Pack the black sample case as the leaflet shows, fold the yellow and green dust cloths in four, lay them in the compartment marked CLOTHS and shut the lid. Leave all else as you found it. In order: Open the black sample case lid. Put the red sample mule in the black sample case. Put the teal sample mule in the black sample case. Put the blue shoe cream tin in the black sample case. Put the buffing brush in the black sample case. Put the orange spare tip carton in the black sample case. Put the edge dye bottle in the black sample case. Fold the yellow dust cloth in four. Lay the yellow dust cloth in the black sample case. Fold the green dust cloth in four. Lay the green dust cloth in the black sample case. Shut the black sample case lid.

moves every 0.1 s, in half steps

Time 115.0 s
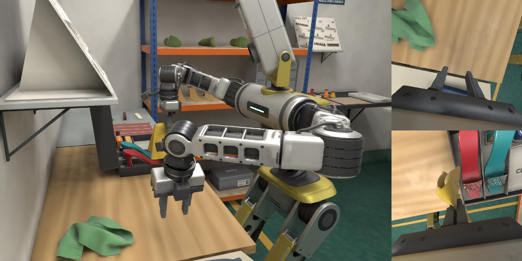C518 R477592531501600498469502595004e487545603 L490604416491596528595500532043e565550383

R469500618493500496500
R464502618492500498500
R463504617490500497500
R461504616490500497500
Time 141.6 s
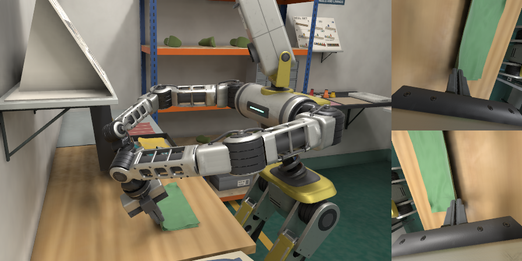C518 R462627489547588495415544471002e467562556 L478627443535588533585456528002e528563410

hold
hold
hold
R500500500500500500522 L500500500500500500522
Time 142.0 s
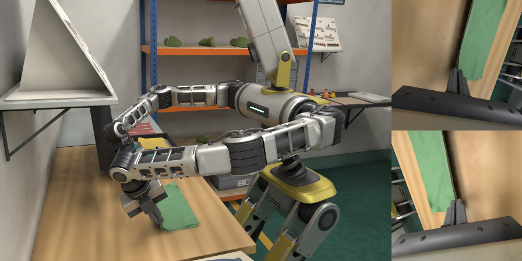C518 R462627489546588495414543471002e467562556 L478627443534588533585456529002e528563410

hold
hold
hold
R497496501 L498498499
R487478502500502500500 L492482493
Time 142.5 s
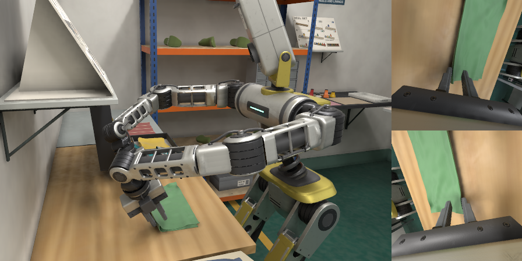C518 R462627489546588495415543471024e467562556 L478627443534588533585456529024e528563410

R479458500500506500504 L488466489
R492460491501522505500 L493456480499500506500
R510476478502540513504 L503458471498500511505
R522488474504548516500 L517460462498498520500e545458445
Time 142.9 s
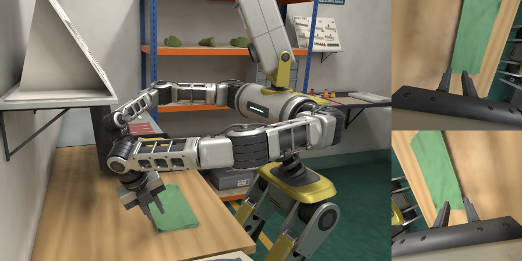C518 R461620487541591488409539486033e467558559 L477619438530590532587460529028e530558407

R528496472507552516504e502470520 L528466459497498526506e568460431
R528498472508552514500e502468508 L534466457497498529500
R527498474508554514504e502468504 L534466457497498529504
R527500477511554513500e502472492 L534466457496498528500
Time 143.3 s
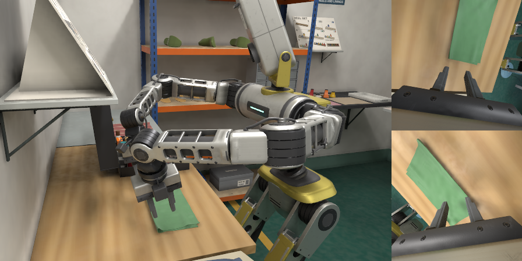C518 R466619482526595482406530518041e468552561 L482613431514594531592477531038e546551393

R527498477512554511504e503466479 L534466457496500528500
R530498476513554510500 L532468461497500526500
R529498478516554509504 L528472468499500522500
R528498479516554509500 L515484481499500513500
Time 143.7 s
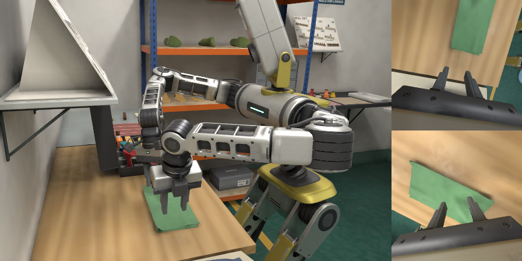C518 R473619477509598484422517560049e468544555 L490605421492596528595498532038e563548384

R528498479515554506505 L504496493500500504503
R531498479516554505500
R532498481517554503500
R531498483516550500500
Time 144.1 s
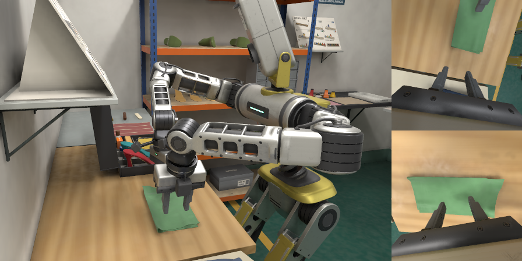C518 R479618472501600494451505587054e471539543 L491604420490596528595500532041e565548384

R522498485512540500500
R512498491507522500500 L500500500
R504498498503508499503
hold
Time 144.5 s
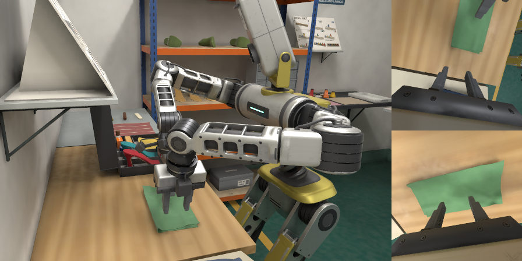C518 R482618470500600500468500595055e472538537 L491604420490596528595500532041e565549384

hold
hold
R499520502
R498542503
